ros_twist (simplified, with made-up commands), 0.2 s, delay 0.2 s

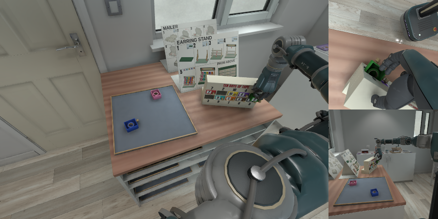R 104 -774 972, 35 -51 -78, -44 65 -62, 52, tips 15 15 124, 24 82 126, 7 81 125, -10 40 66, -21 39 60. Base. Head -50 48. Camera 101 -68 1421, 43 -51 -74, -77 -64 0

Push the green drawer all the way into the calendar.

twist: {linear: {x: -0.017, y: 0.022, z: -0.041}, angular: {x: -0.22, y: -0.13, z: 0.00}}
gripper: {position: 0.049}
thumb: {thumb_x: 0.002, thumb_y: -0.018, thumb_z: 0.001}
index: {index_x: 0.000, index_y: 0.000, index_z: 0.000}
middle: {middle_x: 0.000, middle_y: 0.010, middle_z: 0.000}
ring: {ring_x: 0.000, ring_y: 0.000, ring_z: 0.000}
little: {little_x: 0.000, little_y: 0.000, little_z: 0.000}
cmd_vel: {linear: {x: 0.000, y: 0.000}, angular: {z: 0.00}}
head: {pan: 0.00, tilt: 0.00}
